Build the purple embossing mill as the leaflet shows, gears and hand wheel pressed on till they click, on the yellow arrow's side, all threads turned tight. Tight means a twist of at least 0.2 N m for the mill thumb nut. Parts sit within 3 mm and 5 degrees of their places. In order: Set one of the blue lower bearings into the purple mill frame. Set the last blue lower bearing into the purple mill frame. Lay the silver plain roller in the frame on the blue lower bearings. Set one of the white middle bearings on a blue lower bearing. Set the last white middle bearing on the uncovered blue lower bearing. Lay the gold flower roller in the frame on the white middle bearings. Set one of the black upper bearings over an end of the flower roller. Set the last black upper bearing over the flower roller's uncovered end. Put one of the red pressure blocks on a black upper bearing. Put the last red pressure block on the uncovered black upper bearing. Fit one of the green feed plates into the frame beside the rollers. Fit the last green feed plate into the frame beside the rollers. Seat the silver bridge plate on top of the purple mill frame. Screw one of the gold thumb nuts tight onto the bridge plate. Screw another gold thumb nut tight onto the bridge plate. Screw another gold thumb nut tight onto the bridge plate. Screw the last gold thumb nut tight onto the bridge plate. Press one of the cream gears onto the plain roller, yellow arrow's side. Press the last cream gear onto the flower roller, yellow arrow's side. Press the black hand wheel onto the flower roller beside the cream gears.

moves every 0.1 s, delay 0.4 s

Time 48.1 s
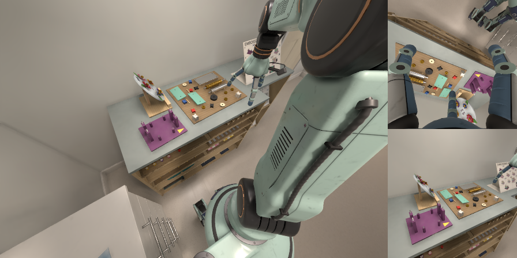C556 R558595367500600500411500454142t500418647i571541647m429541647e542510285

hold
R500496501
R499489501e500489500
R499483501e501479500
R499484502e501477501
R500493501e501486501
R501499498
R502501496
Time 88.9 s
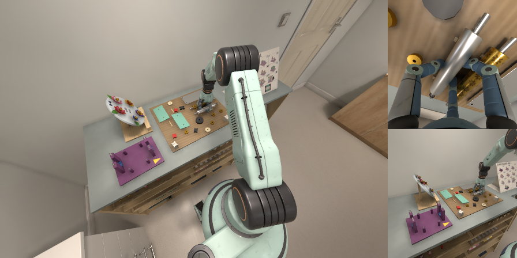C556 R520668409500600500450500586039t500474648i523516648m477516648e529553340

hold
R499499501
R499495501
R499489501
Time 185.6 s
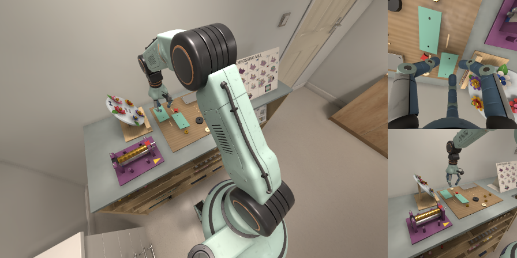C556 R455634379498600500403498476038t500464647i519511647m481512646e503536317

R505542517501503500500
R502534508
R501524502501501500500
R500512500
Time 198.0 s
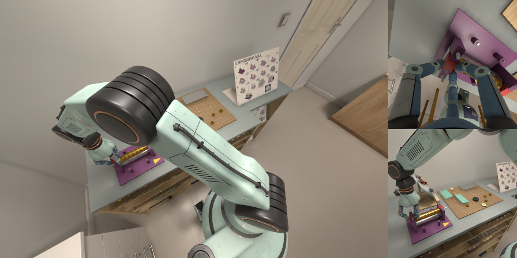C556 R406648307503600497584499554021t500473647i511508646m488508647e475540287

Rt500495500i504502500m497502500
Rt500499500i504501500
Rm498500500
hold
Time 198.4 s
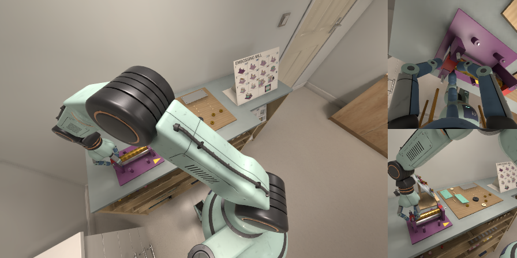C556 R406648307503600497584499554030t500468646i514510646m484509647e475540287

hold
R501488500t500495500i517509501m483509500
R503476503t500483500i527515501m473515500
R514473515499500501500t500472500i534519500m466520500
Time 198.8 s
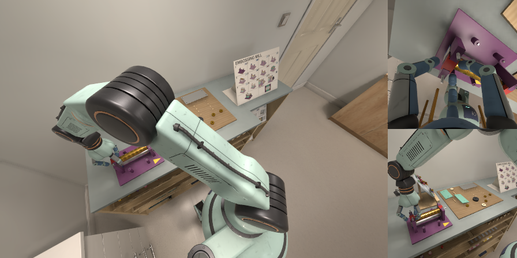C556 R406648307503600497584499554038t500464647i519512646m481511647e475540287

R525474529499501502500t500465500i535520499m465521499
R534480538499501502500t500472500i529516499m472517499
R537486542499501503500t500484500
R539490545499501503500t500492499i507504499
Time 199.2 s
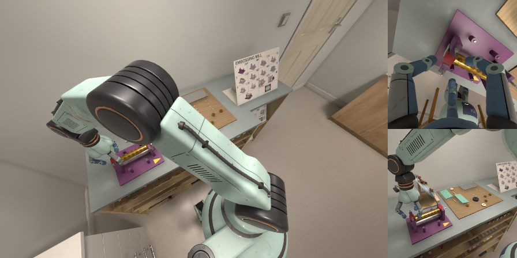C556 R407642309502600497584500554072t500453647i537522648m463521648e477538287

R539492544499501502500t500496499
R538496544499500502500
R538501544499500503500t500499500
R539507544499501503500t500501500
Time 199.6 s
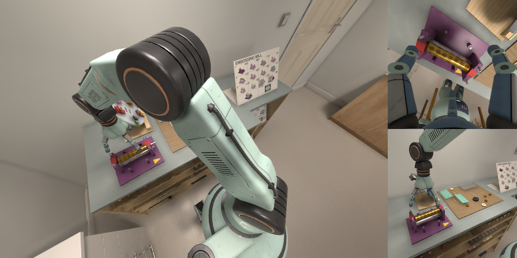C556 R422634326497600495585505553142t500420647i571540647m430541647e489529292

R538512544499501502500
R537517543500501502500
R537520543500501503500
R537521541499501503500
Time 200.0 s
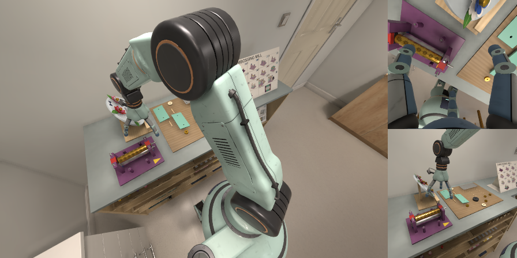C556 R439633345492599493585510552142t500417646i571541647m429541647e500526299

R536523540499501502500
R531526536500501502500
R525528530500501502500
R515526518
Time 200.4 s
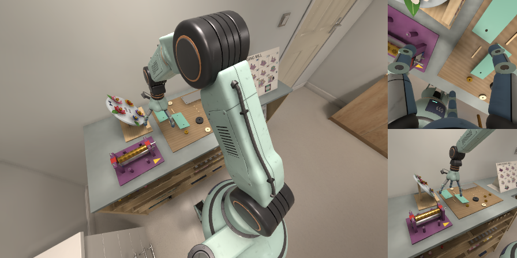C556 R456640364488599491585515551142t500418646i571541647m429541647e506529310

R506522506
R500512500501500500500
hold
hold
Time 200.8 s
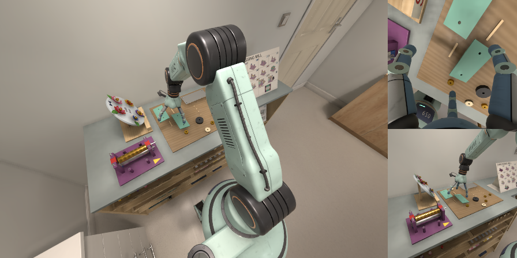C556 R468652378485598490585518549142t500418646i571541647m429541647e510537321

hold
Rt500493497i506504497m494503497
Rt500490495i507504496m493504496
Rt500490495i507504496m493504496
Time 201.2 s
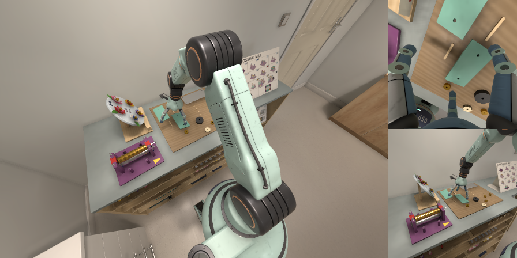C556 R469656379485598491585518549142t500418646i571541647m429541647e509540324

Rt500490494i506503496m494503496
Rt500491494i504503497
Rt500491493i503502498m497502498
Rt500491493
Rt500490492
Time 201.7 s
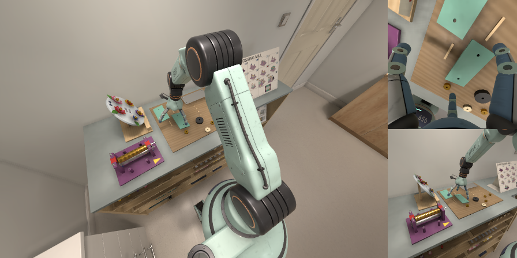C556 R469656379485598491585518549142t500409642i577544644m423544644e509540324

Rt500492494
hold
hold
R501509499
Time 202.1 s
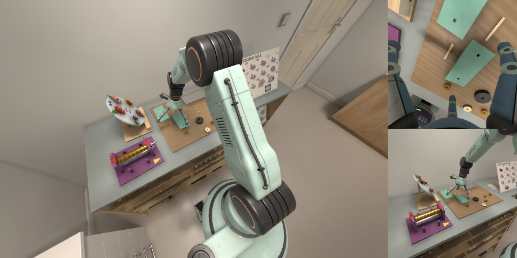C556 R469656379485598491585518549142t500398634i581547641m419547641e509540324

R501517499
R500519500
R500518500
R500516499
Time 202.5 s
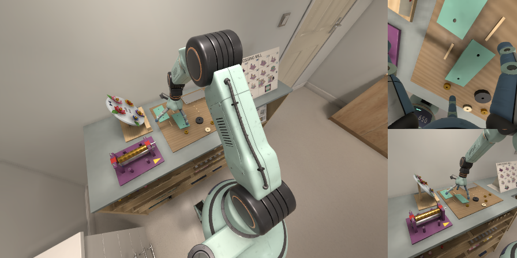C556 R469656379485598491585518549142t500390628i581547641m419547641e509540324

R500513499
R500507500
R500502501500500501500
hold
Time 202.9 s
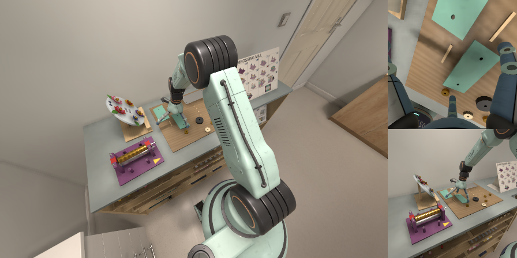C556 R469664378485598490585518549142t500390628i581547641m419547641e508543327

hold
Ri494496504m505497503
Ri492495505m508495505
hold
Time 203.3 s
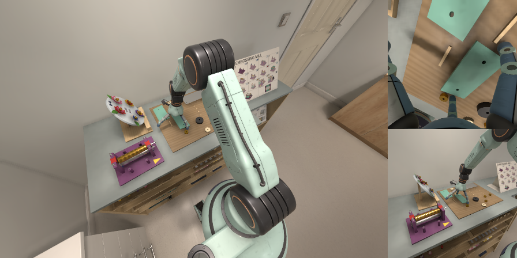C556 R469668378484598490585519549142t500390628i581547641m419547641e507545328

hold
Ri496498502m504497502
Ri493497503m507497503
Ri491497504m509496504
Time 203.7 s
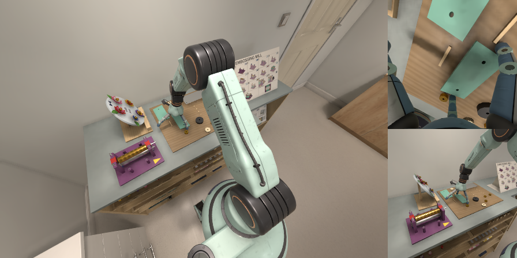C556 R469668378484598490585519549142t500390628i577544643m423545643e508545328

Ri489496505m510497505
Ri488496505m512497505
Ri487496505m513497505
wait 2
R499496499
R499490499
R500482500
R501478501
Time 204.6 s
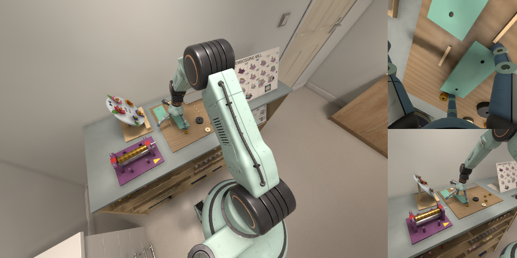C556 R469667378484598491585519549142t500390628i574542645m425542645e507545328

R500480500
R500485500
R500491500
hold
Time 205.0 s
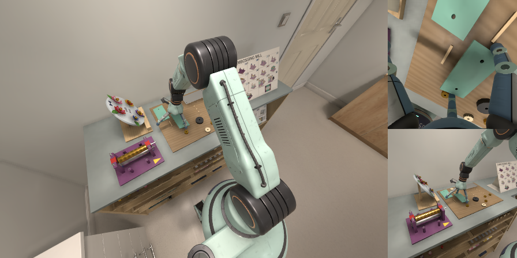C556 R469663378484598491585519549142t500390628i574541646m426542646e508543326

hold
hold
R498493492501495499500
R495484482502490499500
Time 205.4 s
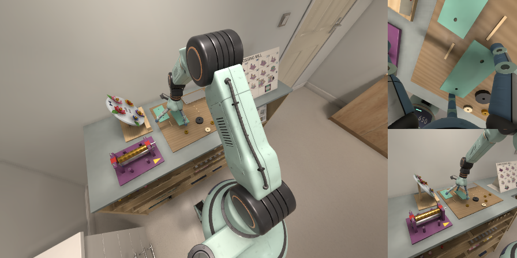C556 R469656378484598491585519549142t500390628i574541646m426542646e510539324

R490476471503484500500
R488472462504479500500
R487468457504475499500
R486467455503474499500
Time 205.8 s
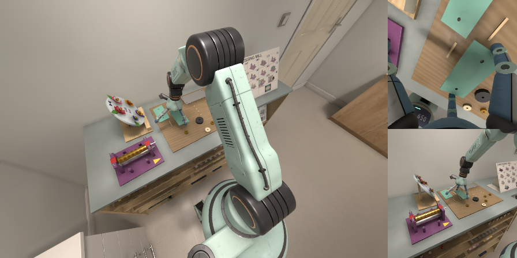C556 R468654376485598491582518554142t500390628i574541646m426542646e510538323

R485467455503474499500
R484468455503474499500
R477475458503472499500
R468484462503470499500
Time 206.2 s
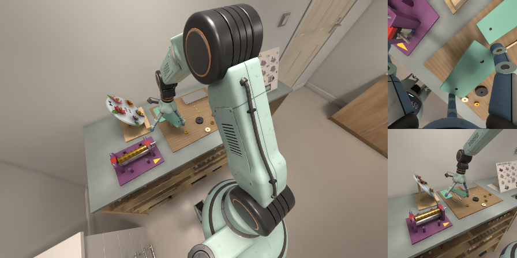C556 R463641359488599492560513579142t500390628i574541646m426542646e510527310

R458497468503468498500
R451508474502468498500
R449513477501469498500
R448513478502470499500
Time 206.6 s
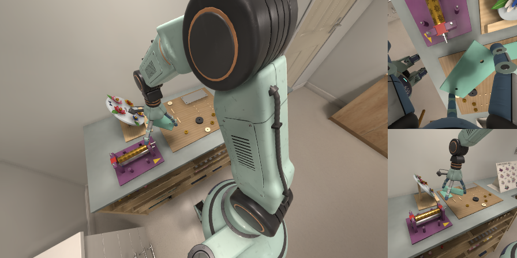C556 R454629340492600494522507597142t500390628i574541646m426542646e511518295

R453512480502473499500
R460512483501477499500
R475516490500485500500
R490520496500493501500
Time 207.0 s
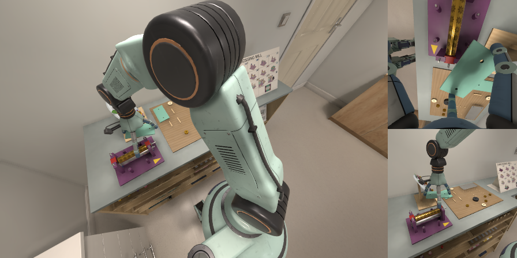C556 R433632329499600495474504597142t500390628i574541646m426541646e499523293

R498519499
R500516500
R500510500
hold
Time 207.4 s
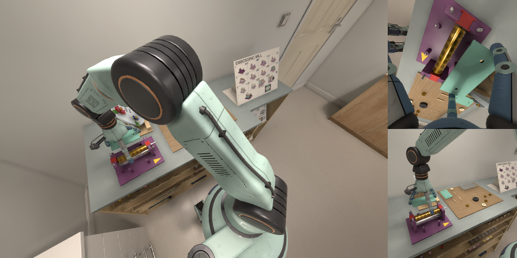C556 R419639323502600497447504585142t500390628i574541646m426541646e487532293

hold
hold
hold
R501505500500501499500
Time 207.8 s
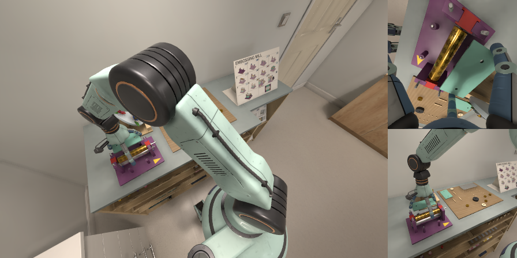C556 R418645323501600497447503584142t500390628i574541646m426541646e484535294

R502510501
R501514501
R500515500
R500516500
R500515500
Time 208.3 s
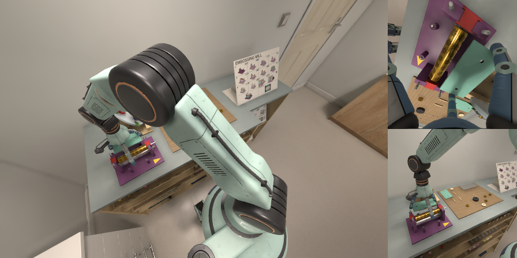C556 R418646323501600497447504585142t500390628i574541646m426541646e483535294

R500515500
R500513500
R500507500
hold
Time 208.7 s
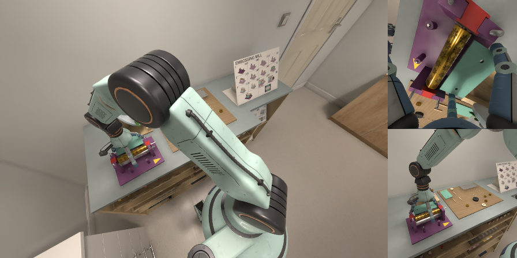C556 R419653323502600497447504585142t500390628i574541646m426541646e481538295

hold
hold
hold
R500500500500499500500
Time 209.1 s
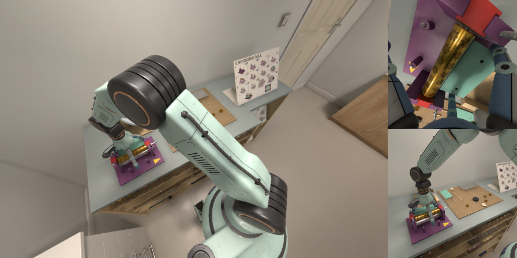C556 R419658323501600497447504585142t500390628i574541646m426541646e479540296

hold
hold
R500499500
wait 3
R499501499500499501500
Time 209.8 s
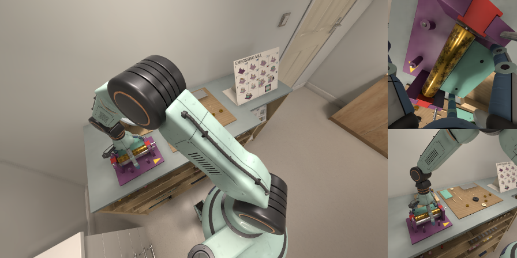C556 R419658323502600497447504584142t500390628i574541646m426541646e479540296

R499503499
R500504500
R500505500
hold
hold
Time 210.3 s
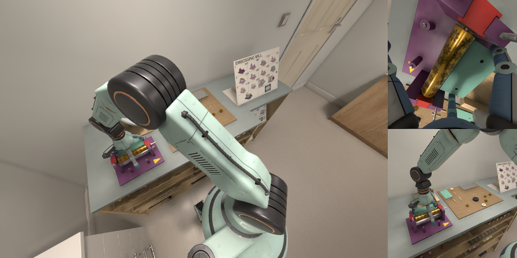C556 R418658323501600497446503584142t500390628i574541646m426541646e479540296

hold
hold
hold
R500501500
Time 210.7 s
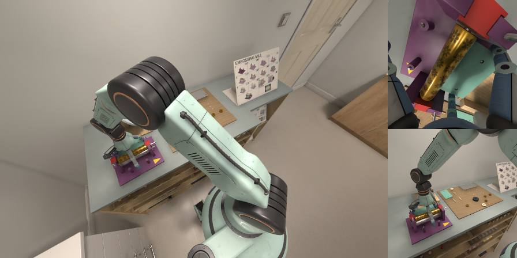C556 R418659323501600497446503584142t500390628i574541646m425541646e479541296

hold
hold
hold
Ri509506495m490506494
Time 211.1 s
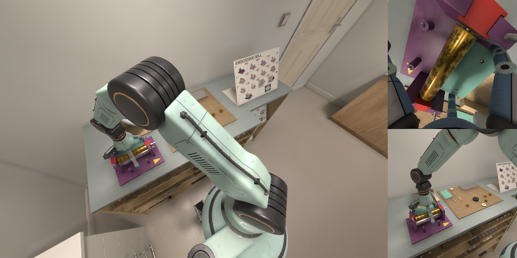C556 R418659323501600497446503584142t500390628i574541646m425541646e479541296

Ri515509490m484509489
Ri516509489m483510488
Ri506504495m494504495
R500501500i497499501m504499502
Ri494497504m508497505
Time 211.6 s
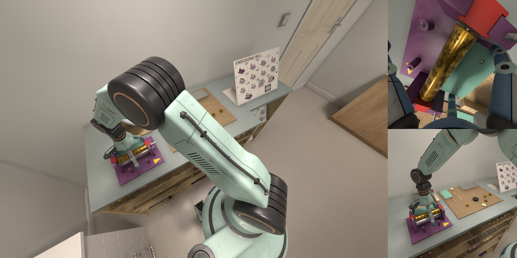C556 R418660323501600497446503584142t500390628i577544644m422544644e479541296

Ri495498503m506497504
hold
hold
R500488500
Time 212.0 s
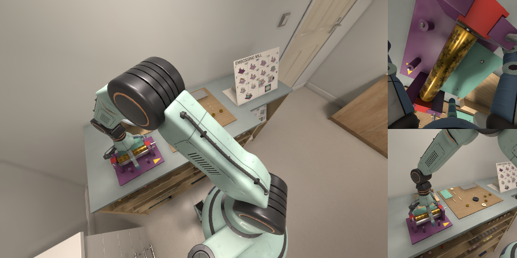C556 R418660323501600497446503584142t500390628i585548638m414549638e479541296

R500475500
R500463500
R501457502499499500500
R506461515500492499500
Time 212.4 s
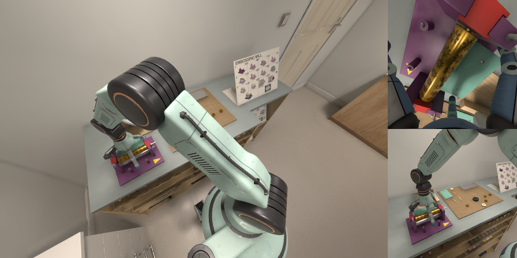C556 R418659322501600497446503584142t500390628i582547640m418547641e479541296

R512469530501484499500
R518478543501477498500
R521484550501473498500
R521487553501472498500
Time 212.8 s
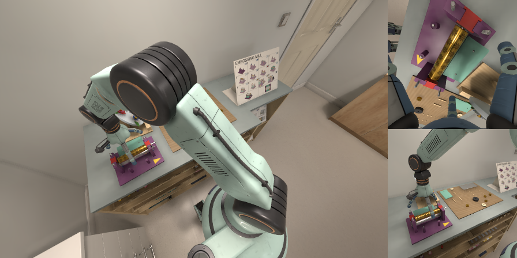C556 R419643324500600496444503583142t500390628i582547640m418547641e484534294

R521488552501472498500
R522493552502472497500
R521500552502472497500
R520509552501472497500
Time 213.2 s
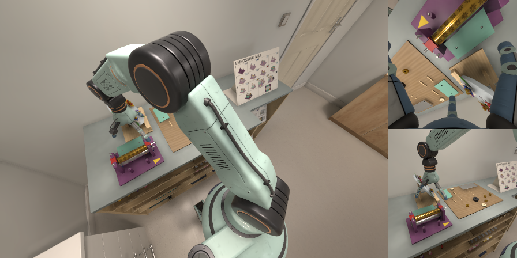C556 R427633343503600498418504557142t500390628i582547640m418547641e490533299

R521518551500473497500
R520524549500474497500
R519525548501474497500
R519525548501474497500
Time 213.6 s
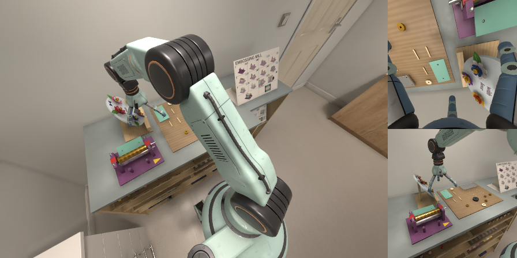C556 R437631367507600502402506518142t500390628i582547640m418547641e492537308

R519526547500475497500
R515527538500480498500
R511527527501485498500
R506524515501492499500
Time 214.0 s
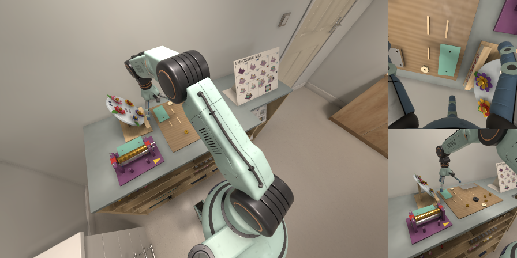C556 R446641388510599504403511477142t500390628i582547640m418547641e492549321

R501520505501498500500
R499512500
hold
hold
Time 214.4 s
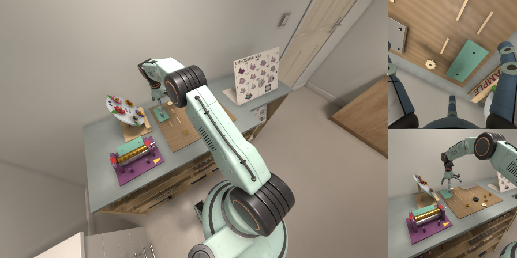C556 R452651402512599506413513453142t500390628i582547640m418547641e493563331

hold
hold
R500509501
R499518502500499500500
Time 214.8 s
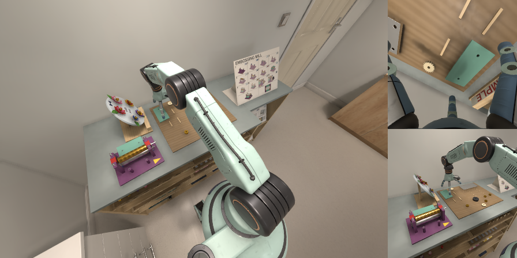C556 R452657404512599507414513451142t500390628i582547640m418547641e492566332

R499520502
R500517501
R500516500
R500513500
R500508500
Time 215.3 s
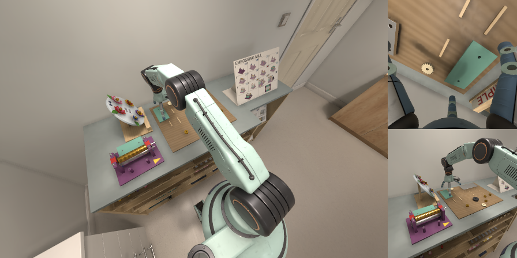C556 R452661404512599507414513451142t500390628i582547640m418547641e492569333

hold
hold
hold
Ri492495505m509496505
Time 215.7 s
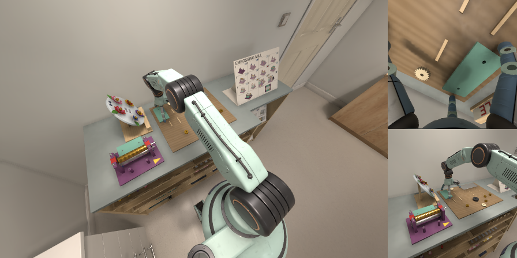C556 R452668404512599507414513450142t500390628i582547640m418547641e491573334

hold
Ri493496504m507496504
Ri496498502
Ri494497503m505497503
Ri492497504m507496503
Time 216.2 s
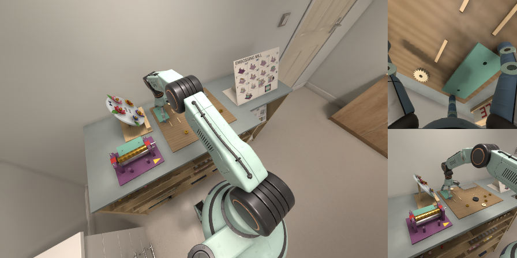C556 R452669404512599507414513450142t500390628i580546641m420546642e491573334

Ri490496505m509496504
R500501500500500499500i488496505m511496504
Ri486496505m512498503
Ri485496505m513499504
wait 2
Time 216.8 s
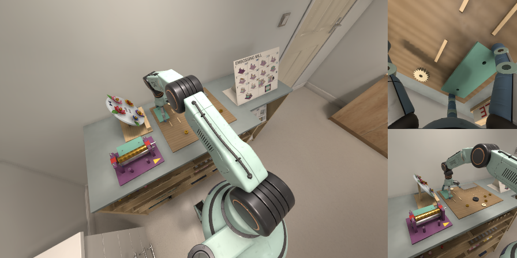C556 R452668404511599507414513450142t500390628i575542645m425541645e491573334

R500495501
R500489501
R500482501
R500479500
R500480500
